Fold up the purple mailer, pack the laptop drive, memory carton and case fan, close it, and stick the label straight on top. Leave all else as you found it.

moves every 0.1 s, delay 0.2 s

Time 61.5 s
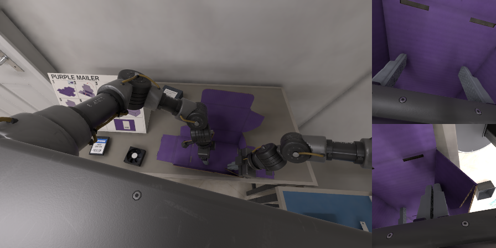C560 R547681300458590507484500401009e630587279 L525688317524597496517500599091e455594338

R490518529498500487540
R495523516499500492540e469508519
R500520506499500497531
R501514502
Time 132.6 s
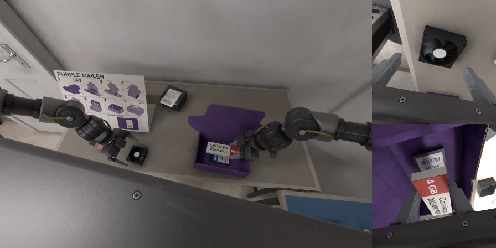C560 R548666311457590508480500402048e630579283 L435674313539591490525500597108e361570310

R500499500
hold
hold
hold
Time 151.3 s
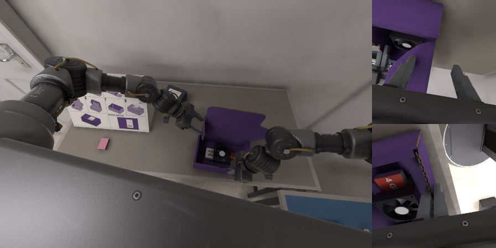C560 R546677292475597505480500402003e622588287 L517657338572568485520500598056e410584340

L513491497
L508494498
hold
hold
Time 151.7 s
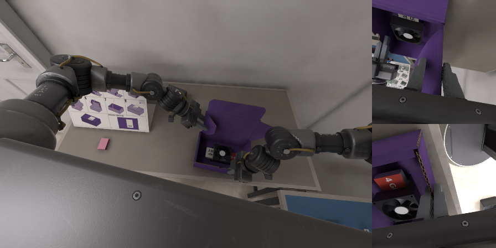C560 R546677293475597506479500402003e622588287 L523653337572567484521501598028e414583342

L501500501500499500478
hold
hold
hold
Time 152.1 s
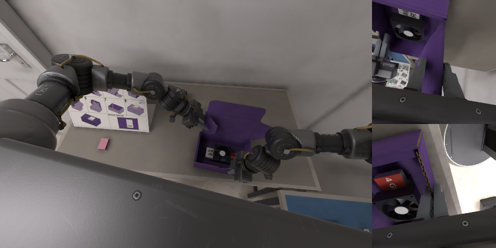C560 R546677293475597506479500402003e622588287 L523652337572567485520501598027e415583342

L500501501500500500500
hold
hold
hold
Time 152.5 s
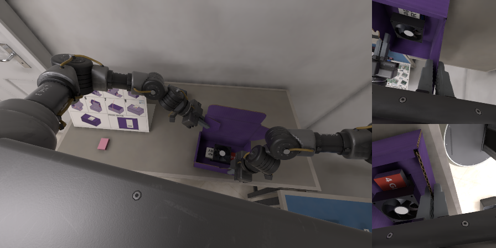C560 R546677293475597506479500402003e622588287 L523652337572567484521501598007e415583342

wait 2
R500504499499499500513
R500502499499499500527
R500499499
R501491500501500500500
R506473498503500499500
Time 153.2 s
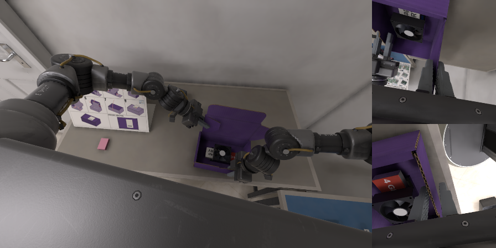C560 R546677292475597505480500402027e622588287 L523652337573567484521501598006e415583342

R513457497505501500495
R529460501505500501500
R544475506504500503490
R556487511503500505500
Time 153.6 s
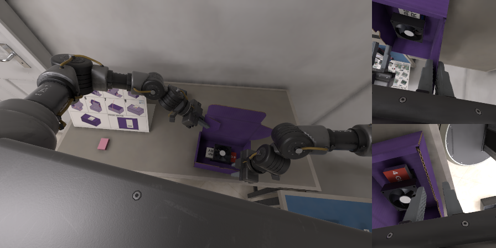C560 R549666291475596509480504402029e625582287 L523652337573567484521501598006e415583341

R560492513503500506494e548477435
R561493514503500507500
R559493516503500506497
R553494521502500505500
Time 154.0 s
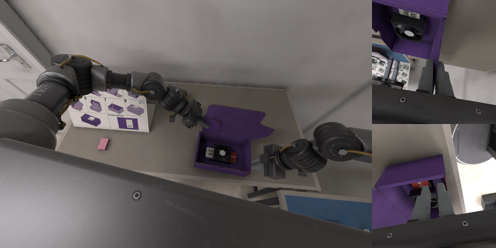C560 R570661296469594513479507402014e643573268 L523652337573567484520501598006e414583342

R544495529502500502500
R532496542
R522496552501500497500e491494528
R514497559501500495500e484493543
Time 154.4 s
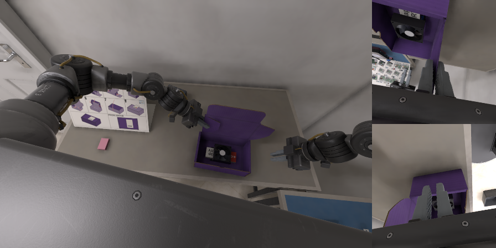C560 R589659305464592516479509403011e651567253 L523652337573567484520501598006e414583342

R508497560e481495544
R489498549502499504500
R471499531503498513523
R468501504503498517500
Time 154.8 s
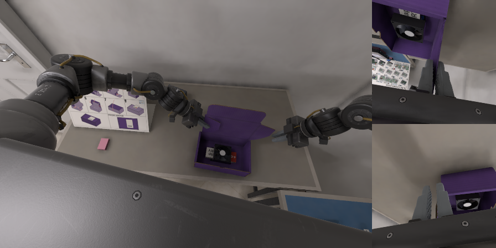C560 R594657326467593517480510403011e646565265 L523652337573567484520501598006e415583341

R476500485501498518540
R481500479500499517540
R478501485499499517540
R472502494498499517532
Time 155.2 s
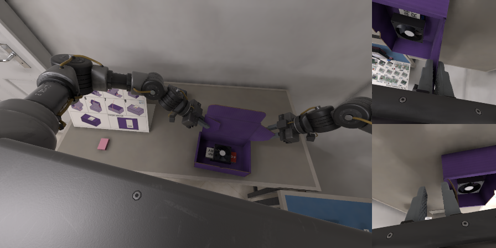C560 R584657328448583517480508402033e644569267 L523652337573567484521501598006e415583341

R468502502498499516516
R469499506498500513500
R473494509498500509482
R478490508498500505500
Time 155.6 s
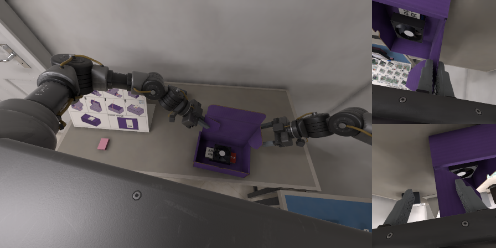C560 R574658326431571515480502402072e644575265 L523652337572567483521501598007e415583342

R480488506499500502471
R484489502
R488491501e500495503
R493494500
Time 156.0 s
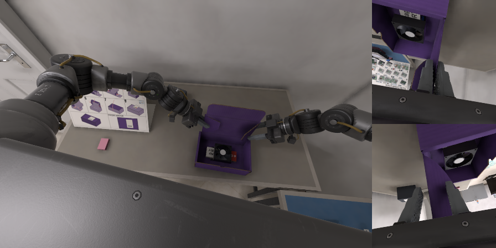C560 R566654329427567513481498402033e641577268 L523652337573567484520501598006e414583341

R496497500
hold
R500500500500500500478
hold
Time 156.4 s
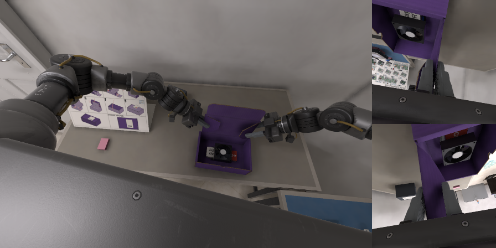C560 R563652329427567514480499402028e641576270 L523652337573567485520501598006e414583341

hold
hold
hold
R499500500500501500500
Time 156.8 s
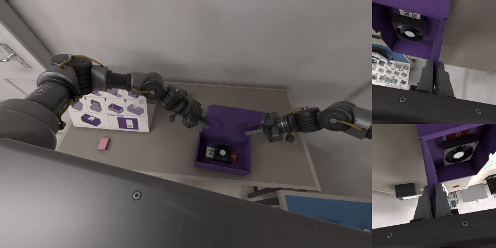C560 R563652329427567513481499402007e641576270 L523652337573567484520501598006e414583341

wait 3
R497502492510501498500 L499501491510501498500
R495503483521502496500 L497502483520502496500e488508493
R494505478528502495500 L496504478527504495500e486514490
R494506480529502495500 L496505479529505496500e488519488
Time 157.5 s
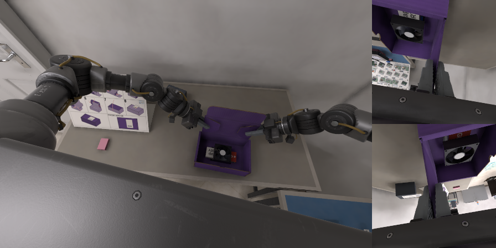C560 R563652327428567518481506402007e642576268 L523652335574567488521493597006e413583341

R495508483529501495500 L498507481529505496500e489525485
R496509486528501495500 L499508483528505496500
R497509488523501496500 L499507486524505497500
R498507491517501497525 L499506489519504498500
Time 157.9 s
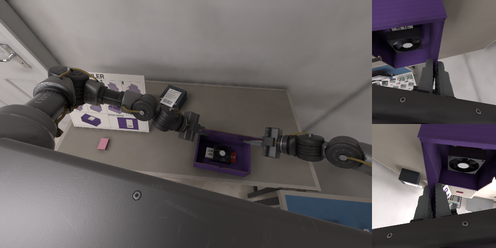C560 R561654320433560544482544412007e647581253 L521654329577563509525457586006e408590337

R499504495510501498500 L500504493511502499500
hold
hold
hold
